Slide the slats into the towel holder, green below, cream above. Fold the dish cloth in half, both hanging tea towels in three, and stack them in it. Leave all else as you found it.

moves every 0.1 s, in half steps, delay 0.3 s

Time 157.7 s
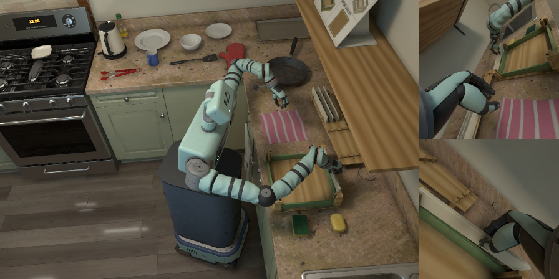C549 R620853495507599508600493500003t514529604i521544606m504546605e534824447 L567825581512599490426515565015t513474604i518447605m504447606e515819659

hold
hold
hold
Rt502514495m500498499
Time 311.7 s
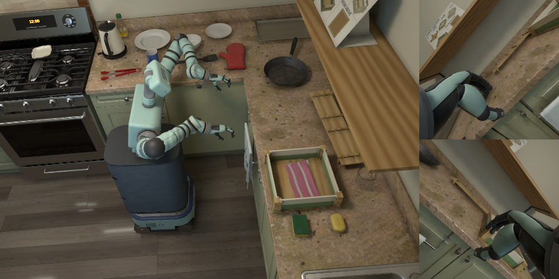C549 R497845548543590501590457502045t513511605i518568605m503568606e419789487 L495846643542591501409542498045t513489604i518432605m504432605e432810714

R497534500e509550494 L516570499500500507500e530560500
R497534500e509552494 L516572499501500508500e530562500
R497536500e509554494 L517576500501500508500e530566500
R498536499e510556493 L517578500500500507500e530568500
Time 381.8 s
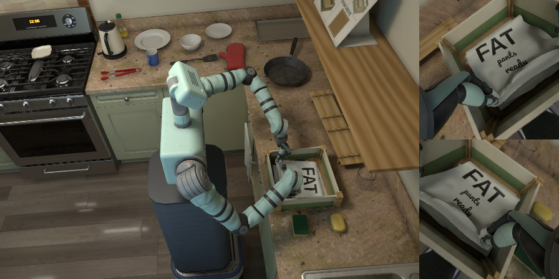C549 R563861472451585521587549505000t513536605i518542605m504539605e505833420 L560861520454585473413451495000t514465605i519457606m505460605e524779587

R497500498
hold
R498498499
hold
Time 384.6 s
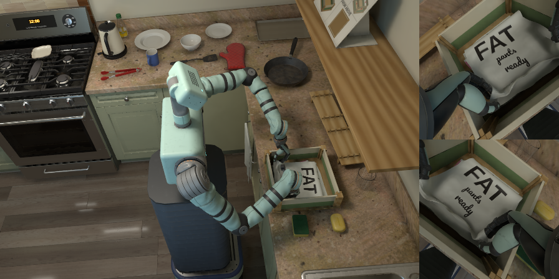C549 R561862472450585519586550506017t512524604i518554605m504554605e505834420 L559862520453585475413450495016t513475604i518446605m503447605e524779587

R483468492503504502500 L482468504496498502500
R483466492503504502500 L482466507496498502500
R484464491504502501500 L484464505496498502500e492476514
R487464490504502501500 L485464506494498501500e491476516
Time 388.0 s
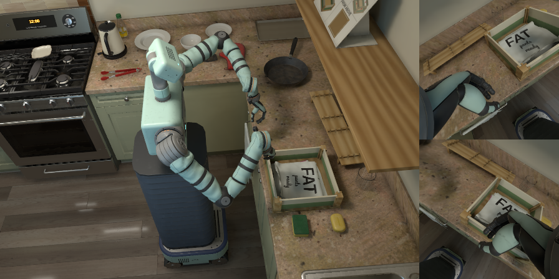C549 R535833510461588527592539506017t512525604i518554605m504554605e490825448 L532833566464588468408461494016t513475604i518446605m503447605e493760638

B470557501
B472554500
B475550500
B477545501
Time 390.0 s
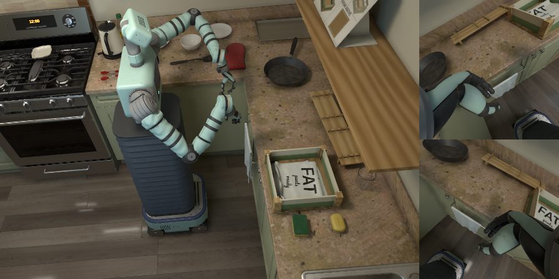C549 R502834568463588531593537505025t512521604i518558605m503558605e452827509 L498834624467587464408462493023t513478604i518443605m503443605e456761699

R502538507523516490500 L503538520478484486500
R501544508527516488500 L503544522476482485500
R502548507528516486500 L504548521475484484500
R505552506528518486500e432524501 L506550519472484481500
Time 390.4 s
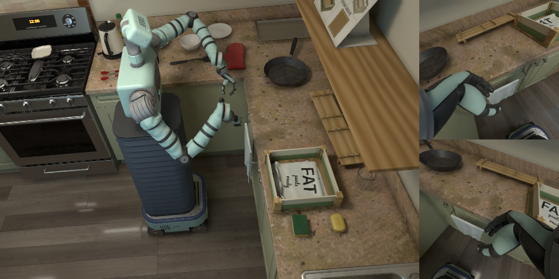C549 R503840569469585544594533501029t512519604i518560605m503560605e442835513 L500840626475585453406467490027t513481604i518440605m503441605e451768704

R504556505528518486500e437518490 L506554519472484481500
R503558502529516484500e438516496 L504560515472484481500
R503562502530514483500e446510489 L503564512472486481500
R503566502532512484500e454504488 L504566511472486481500
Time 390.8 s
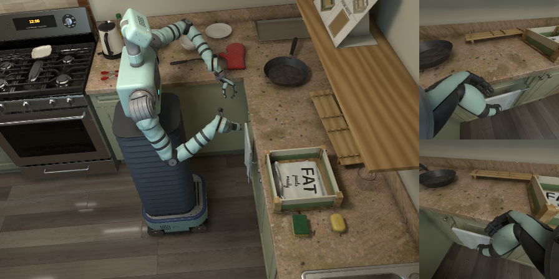C549 R505852572485574566597524494029t512519604i518560605m504560605e427842516 L502852631494574433404477483028t513481604i518440605m503441605e442782710

R503572500531512486500e462504497 L504572508473486480500
R503574500529512484500 L504576505473488480500
R502574501530510483500 L504576505473488480500
R503572500529508484500e510496490 L505574504474490481500
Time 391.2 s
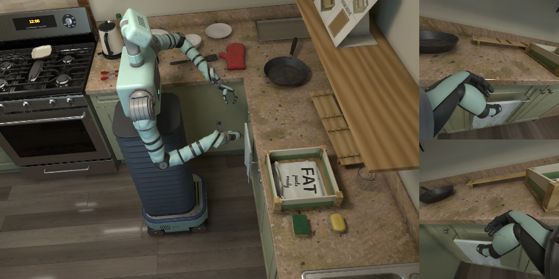C549 R507866573500558582598515490029t512519604i518560605m504560605e416844514 L503866633510558419404485478028t513481604i518440605m503441605e429804709

R505568494524510488500e512502521 L503568502476490482500
R506560492520510490500e505510559 L502558501479492484500
R504548498518506489500e507510573 L502548501484494488500
R500536503514504491500e517504563 L502538501487494490500
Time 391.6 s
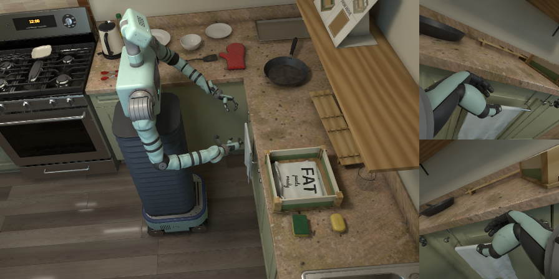C549 R508880574510540591599507486029t512519604i518560605m504560605e414844512 L505880634521540411404493474028t513481604i518440605m503441605e417826696

R500526503510502493500e520498540 L502528501489496492500
R499518502506502495500e519496524 L501518498492498494500
R500508500502502497500 L500508497
hold
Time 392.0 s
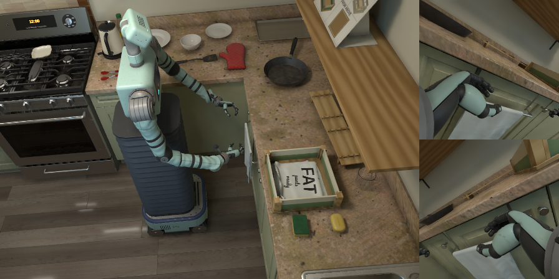C549 R509892573517525595598501482029t512519604i518560605m504560605e416846526 L506892635529524407405499470028t513481604i518440605m503441605e417836683

hold
hold
hold
R498500499 L498500499
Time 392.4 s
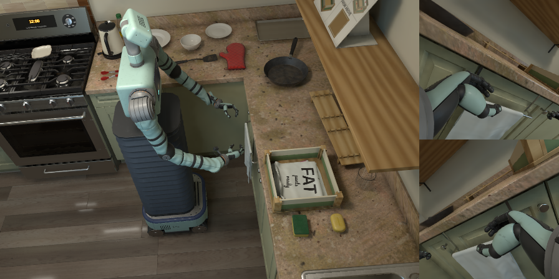C549 R510894574519522596598500481029t512519604i518560605m504560605e419845529 L506894635530521407405500470028t513481604i518440605m503441605e419837678

R498506499e499510504 L498506499e499510502
R498514499e498520506 L498512499e499518504
R498520499e496528505 L498520499e498526506
R498524499e496532505 L498524499e498530506
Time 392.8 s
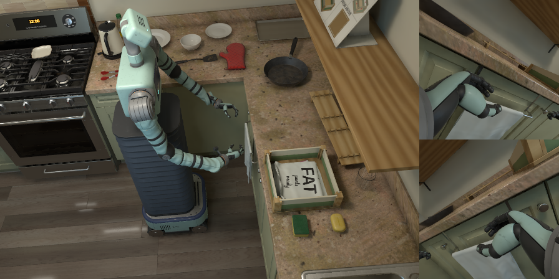C549 R510894574519522596598500481029t512519604i518560605m504560605e419845529 L506895635530521407405500470028t513481604i518440605m503441605e419837678

R497530500e496538505 L498530499e498536506
R497536500e498542503 L498536499e501540506
R498542499e501544506 L498542499e503542502
R498548499e507542508 L500546500e506544499
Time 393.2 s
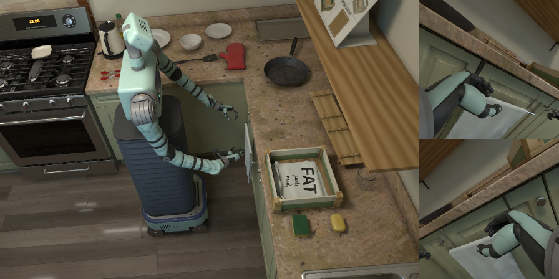C549 R509900574519522596598500481029t512519604i518560605m504560605e419850531 L506901635530522407405500470028t513481604i518440605m503441605e419842679

R498546499e505542506 L500546500e506544499
R498538499e498544503 L498540499e499542504
R497538500e497544500 L498538499e498542506
R497538500e499544502 L498536499e497542508
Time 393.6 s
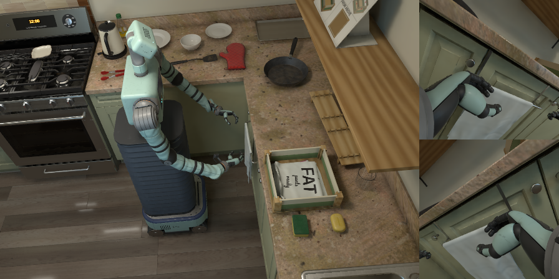C549 R509911574519522596598500481029t512519604i518560605m504560605e419860532 L506911635530522407405500470028t513481604i518440605m503441605e420851679

R498538499e499544502 L498536499e498542509
R498538499502500501500e499544502 L497538500e498542509
R498538499e499544502 L497540500e500542507
R498536499500500500500e496544502 L498538499e500542507
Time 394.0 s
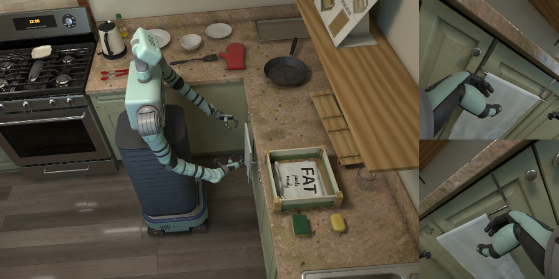C549 R509921574519522596598500481029t512519604i518560605m504560605e419870533 L506921634530522407405500470028t513481604i518440605m503441605e421861680

R498538499e499544502 L498538499500500500500e500544507
R498542499e502544501 L498540499e501544506
R498540499500500500500e499544502 L498538499e500544507
R498536499e496544499 L498536499e498542509
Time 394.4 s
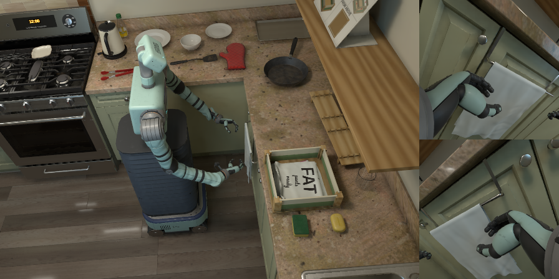C549 R509930574518522596598501481029t512519604i518560605m504560605e418880533 L505930635530522407405500470028t513481604i518440605m503441605e421871681

R497540500e499544502 L498540499e501544506
R497540500e499544502 L498540499500500500500e501544506
R498538499e497544500 L498536499e498542509
R498536499e497544500 L497536500e498542509
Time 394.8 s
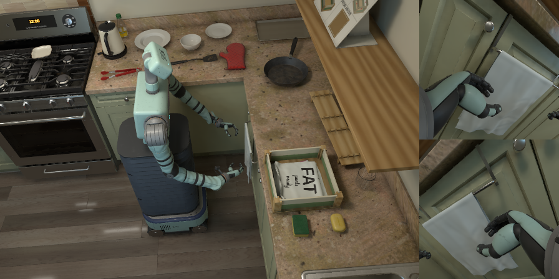C549 R509940574518523596598501481029t512519604i518560605m504560605e418890533 L505940635530522407405500469028t513481604i518440605m503441605e420881683

R498540499e499544502 L497540500e502544507
R497498500e504498501 L499494502
hold
hold
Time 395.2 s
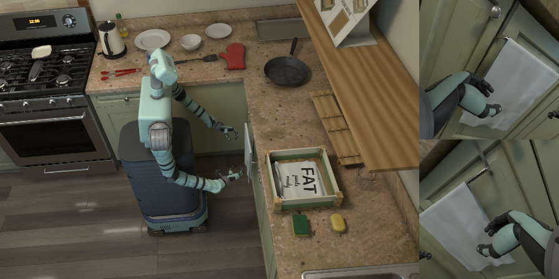C549 R510945573519522596598500481029t512519604i518560605m504560605e417900533 L506947634530522407405499470028t513481604i518440605m503441605e420890685

hold
hold
B500499501
B500492510
B501478526
